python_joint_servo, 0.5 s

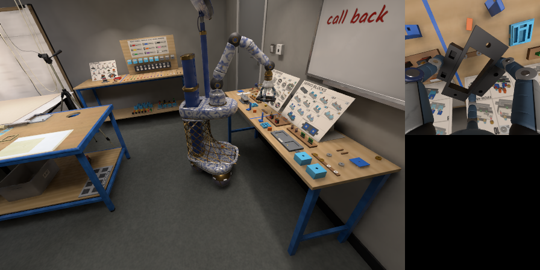R joints -17 20 -11 114 6 46 -67, 464 61 848, 1 1 -100, 33 94 1, 97, tips 0 -64 146, 46 26 147, -46 26 147. Torso joints 430. Base. Camera 327 -1400 1392, -25 81 -53, 97 24 -9
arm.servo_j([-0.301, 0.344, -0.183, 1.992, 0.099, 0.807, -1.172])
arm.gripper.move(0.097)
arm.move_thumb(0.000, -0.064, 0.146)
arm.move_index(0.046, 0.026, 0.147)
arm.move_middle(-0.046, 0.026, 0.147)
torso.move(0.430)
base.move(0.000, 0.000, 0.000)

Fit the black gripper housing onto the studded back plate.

arm.servo_j([-0.300, 0.342, -0.184, 1.992, 0.100, 0.808, -1.173])
arm.gripper.move(0.082)
arm.move_thumb(0.000, -0.045, 0.147)
arm.move_index(0.036, 0.012, 0.145)
arm.move_middle(-0.034, 0.013, 0.145)
base.move(-0.037, 0.092, 0.001)
